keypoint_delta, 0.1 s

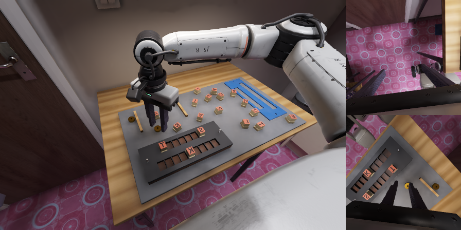R -51 380 306, 0 100 0, -86 0 50, 38. L -418 321 34, 0 100 0, 90 0 43, 128. Base. Head -25 47. Camera 461, 0 73 68, 100 0 0

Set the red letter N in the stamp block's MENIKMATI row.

R490500538508501524493501481 B500500500 E501500
